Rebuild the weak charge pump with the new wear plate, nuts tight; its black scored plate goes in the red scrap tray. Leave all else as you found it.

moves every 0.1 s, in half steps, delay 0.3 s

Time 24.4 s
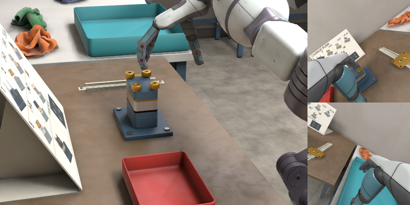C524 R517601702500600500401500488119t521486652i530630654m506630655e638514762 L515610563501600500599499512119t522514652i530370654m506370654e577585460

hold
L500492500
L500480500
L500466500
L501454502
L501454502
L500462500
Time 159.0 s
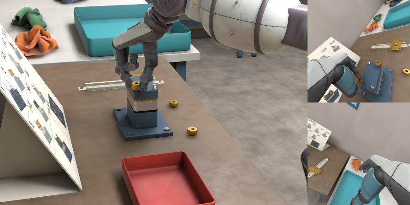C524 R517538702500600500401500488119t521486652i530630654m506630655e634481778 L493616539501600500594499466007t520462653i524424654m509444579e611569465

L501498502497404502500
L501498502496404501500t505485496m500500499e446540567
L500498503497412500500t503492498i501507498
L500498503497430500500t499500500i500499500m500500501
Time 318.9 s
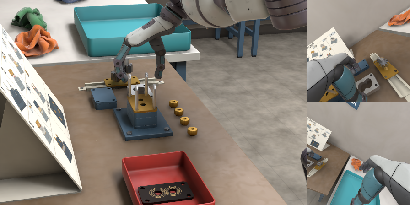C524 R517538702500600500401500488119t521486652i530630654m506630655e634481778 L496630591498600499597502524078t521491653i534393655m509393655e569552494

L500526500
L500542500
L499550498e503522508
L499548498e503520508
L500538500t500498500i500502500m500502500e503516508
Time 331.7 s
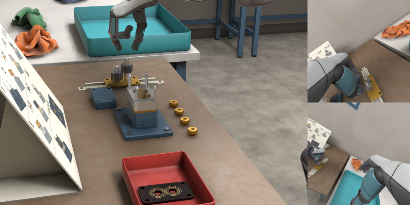C524 R517539702500600500401500488119t521486652i530630654m506630655e634481777 L484617616498600500597502524007t522464652i524426653m508446592e555547516

Lt499503501i499496501m500500501
Lt499505502i498491502
hold
Li499496501
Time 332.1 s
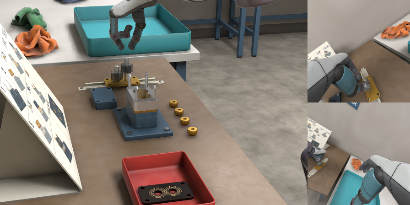C524 R517538702500600500401500488119t521486652i530630654m506630655e634481778 L484617617497600500597502524000t522456651i525431652m508446591e555547517

Lt500501500i500499500
L500502500
L500510500
L500518500
L500530500
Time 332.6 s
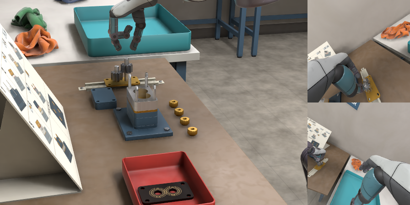C524 R517538702500600500401500488119t521486652i530630654m506630655e634481778 L484617617497600500597503524010t521464653i523420655m509446593e555547517

L500536500t500498500i500502500
L502536499t500494500i500505500e504512505
L502528499
L500518500t500495500i501505500
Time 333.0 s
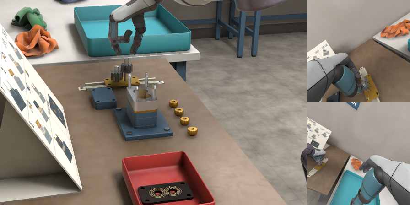C524 R517539702500600500401500488119t521486652i530630654m506630655e634482778 L484623617498600500597502524010t521464653i523420655m509446593e556551518

L500514500t500495500i501505500
Lt500495500i501505500
L500500500t500498499i500502499
Lt501494498i501507498m500500498
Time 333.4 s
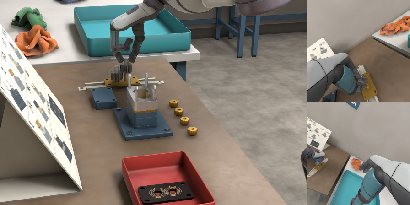C524 R517539702500600500401500488119t521486652i530630654m506630655e634481778 L484627617497600500597502524001t521458654i524426655m509446593e556552518

Lt501489496i501511496m500501496
Lt501487496i502513496
Lt501487496i502513496m500500496
Lt502487496m500500496
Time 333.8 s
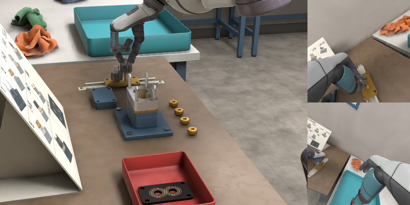C524 R517539702500600500401500488119t521486652i530630654m506630655e634481778 L484627617497600500597503524000t521457653i524427655m509446592e557552518

Lm500500496
Lm500500496
L500496500
L500490500m500500496
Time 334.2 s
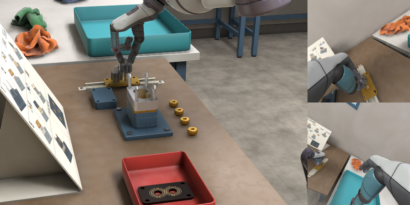C524 R517538702500600500401500488119t521486652i530630654m506630655e634481778 L484627617497600500597503524000t521456653i524428655m509446587e557552518

L500482500
L500474500m500499497
L500464500
L500454500e494474495
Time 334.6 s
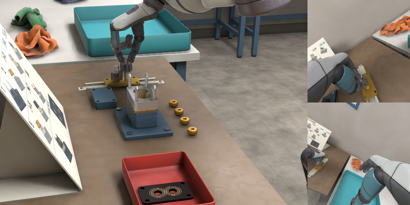C524 R517538702500600500401500488119t521486652i530630654m506630655e634481778 L484625617497600500597503524000t521456653i524428655m509446582e556552518

L500444497m500499498e493466491
L503438490e495464484
L507442467e506468465
L512448440e517470444
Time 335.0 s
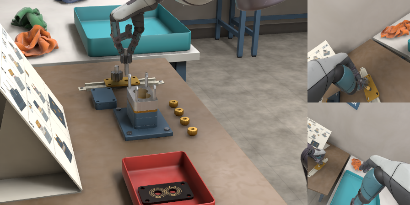C524 R517538702500600500401500488119t521486652i530630654m506630655e634481778 L484617617497600500597503524000t521456653i524428655m509445580e555547516

L516456417e530474424
L519464407e537476418
L518466402e543476416
L519466404e547474418
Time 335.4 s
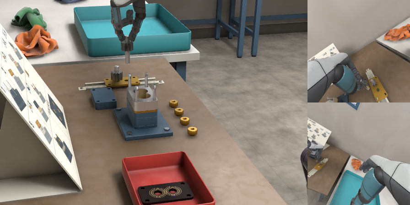C524 R517539702500600499401500488119t521486652i530630654m506630655e634482778 L486606606497600500597503524000t521456653i524428655m509444578e559541506

L520468406499500498500e550476421
L518468405e554474423
L518470402e558474425
L520474401e561478425
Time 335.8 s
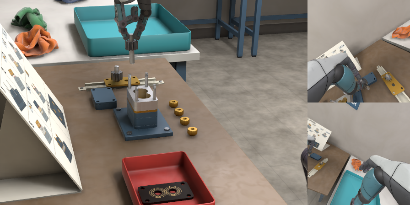C524 R517539702500600499401500488119t521486652i530630654m506630655e634482778 L490599586497600500597503524000t521456653i524428655m509444578e568536488

L521482400e566482429
L520492401e568486432
L516494407e567486440
L517504418e560494451
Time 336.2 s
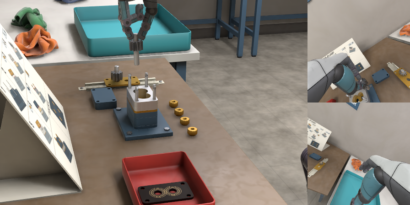C524 R517539702500600499401500488119t521486652i530630654m506630655e634482778 L494595566497600500597503524000t521456653i524428655m509444578e581532473

L512514437e547500463
L510530457e533508477
L504542479e515514491
L499536493
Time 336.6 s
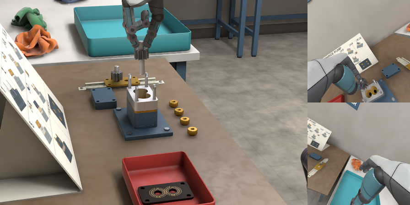C524 R517538702500600499401500488119t521486652i530630654m506630655e634482778 L497594550497600500597503524000t521456653i524428655m509444578e591530464

L500530500
L500518500
L500510500
L500504500
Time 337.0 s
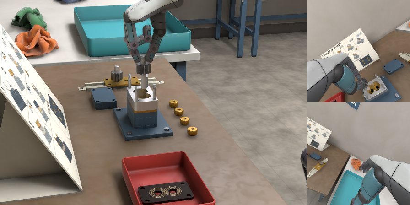C524 R517539702500600500401500488119t521486652i530630654m506630655e634482778 L497603546498600500597502524000t521456653i524428655m509444578e595533461

hold
hold
hold
L503502500501500504500
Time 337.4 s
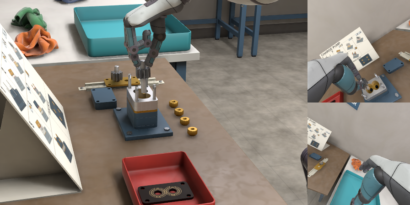C524 R517538702500600500401500488119t521486652i530630654m506630655e634482778 L497604546498600500597502524000t521456653i524428655m509444578e595534461

L504506499502500509500
L504508499502500509500
L503508500
L501514502t503487496
L500518500
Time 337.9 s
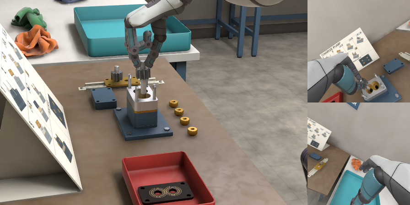C524 R517539702500600500401500488119t521486652i530630654m506630655e634482778 L498605546494600500597506524000t521456653i524428655m509444578e597535460

L498520501
L500520500
L501522502
L500522500e500504503
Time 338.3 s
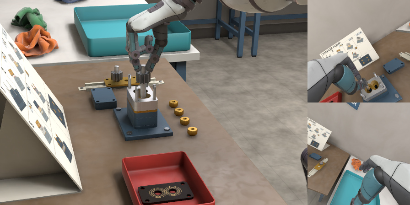C524 R517539702500600500401500488119t521486652i530630654m506630655e634482778 L498608546493600501597507524000t521456653i524428655m509444578e597537461

L500520500e497502502
L499516498
L503516500
L500506500
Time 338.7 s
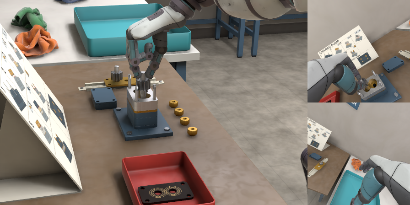C524 R517538702500600500401500488119t521486652i530630654m506630655e634481778 L498613546493600501597507524000t521456653i524428655m509444578e597538461

hold
hold
hold
L500504500
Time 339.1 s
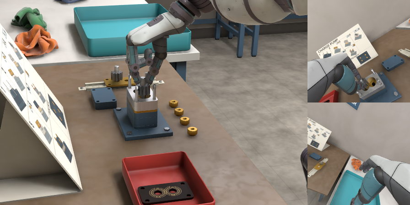C524 R517538702500600500401500488119t521486652i530630654m506630655e634482778 L498616546493600501597507524000t521456653i524428655m509444578e597540461

L500510500
L500516500
L500516500
L500514500
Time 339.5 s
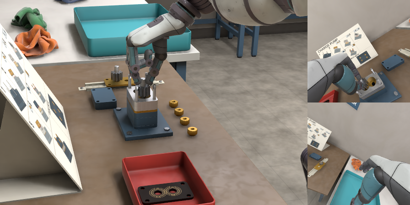C524 R517539702500600500401500488119t521486652i530630654m506630655e634482778 L498617546493600501597507524000t521456653i524428655m509444578e597540462

L500510500
hold
hold
hold
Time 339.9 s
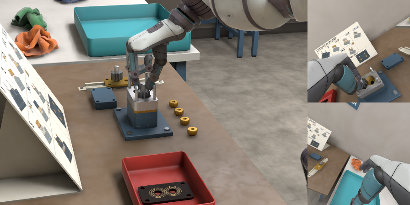C524 R517539702500600500401500488119t521486652i530630654m506630655e634482778 L498620546493600501597507524000t521456653i524428655m509444578e597542462

L500506500
L500512500
L500514500
L500510500
hold
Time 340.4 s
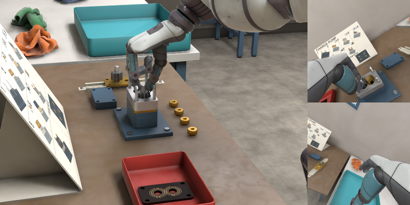C524 R517538702500600500401500488119t521486652i530630654m506630655e634482778 L498620546493600501597507524000t521456653i524428655m509444578e597542462

hold
hold
L500502500t503491498i502510497
Lt501497499i501503499
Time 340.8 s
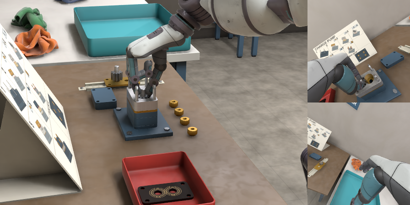C524 R517538702500600500401500488119t521486652i530630654m506630655e634482778 L498623546493600501597507524000t521456653i524428655m509444578e597543462

L500500500t500501500i500499500
hold
Li499499500
Lt500501500
Lt500503500i499497500
Lt500507500i499493500m500501503
Li499494500m500500505
Lm500501510
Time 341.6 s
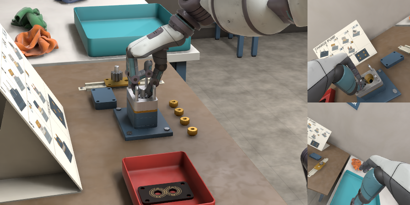C524 R517539702500600500401500488119t521486652i530630654m506630655e634482778 L498623546493600501597507524003t521458653i524426655m509444578e597544462

Lt500501500
Lm500499505
Lm500500503
Lm500500503
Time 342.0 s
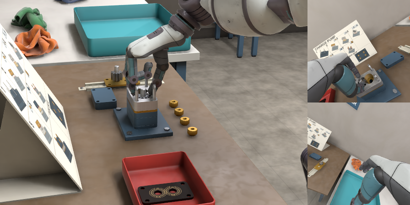C524 R517539702500600500401500488119t521486652i530630654m506630655e634482778 L498623546493600501597507524011t521464653i523419655m509445584e597544462

hold
Lm500500502
hold
L500498500
L500488500
